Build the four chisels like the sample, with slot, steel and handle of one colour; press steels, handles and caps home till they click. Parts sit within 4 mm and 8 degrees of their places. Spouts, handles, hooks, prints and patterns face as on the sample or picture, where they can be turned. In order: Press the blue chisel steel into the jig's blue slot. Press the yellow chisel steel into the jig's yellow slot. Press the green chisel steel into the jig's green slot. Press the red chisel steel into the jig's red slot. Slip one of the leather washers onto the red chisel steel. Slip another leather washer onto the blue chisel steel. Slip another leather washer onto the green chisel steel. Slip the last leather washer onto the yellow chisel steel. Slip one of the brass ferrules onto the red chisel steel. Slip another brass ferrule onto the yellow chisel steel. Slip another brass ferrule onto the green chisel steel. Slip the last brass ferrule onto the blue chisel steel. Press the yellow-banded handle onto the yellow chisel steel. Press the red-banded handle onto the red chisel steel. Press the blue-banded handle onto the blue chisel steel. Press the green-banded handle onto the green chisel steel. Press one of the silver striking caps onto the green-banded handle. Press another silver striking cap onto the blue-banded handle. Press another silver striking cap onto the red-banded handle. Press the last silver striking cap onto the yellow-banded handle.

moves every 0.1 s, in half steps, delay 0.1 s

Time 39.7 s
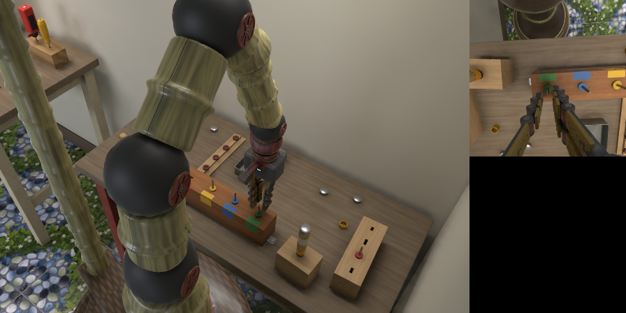C546 R522730432500600500422500562018e493574381

R540460476500534500500
R552478471500536500500
R557488470500536500500
R557494467498536499500
R557496467498536499500
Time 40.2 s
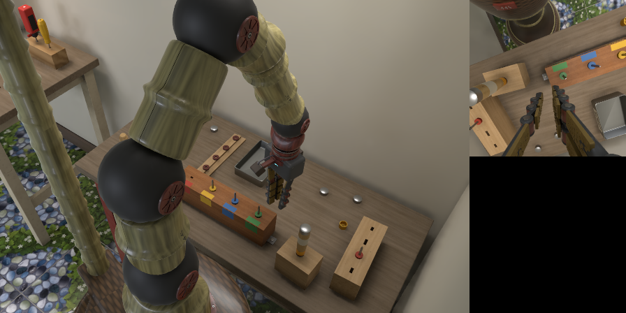C546 R534724426500600501443499582018e495571375

R557496467500536500500
R557498467500536500500
R558498465499536497500
R557498467499538497500
R557496467498536499500
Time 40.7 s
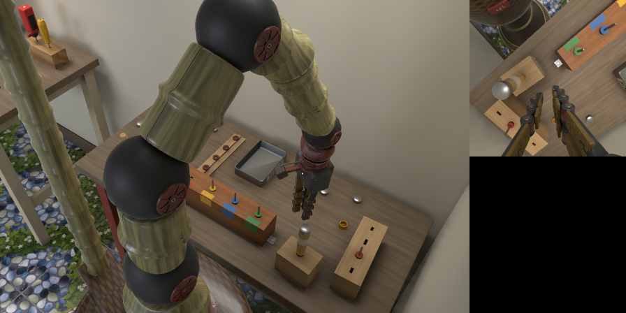C546 R551724417500600501478499597018e503573372

R557498467498536499500
R557500467499536497500
R557498467499536497500
R557496467500536500500
R557498467500536500500
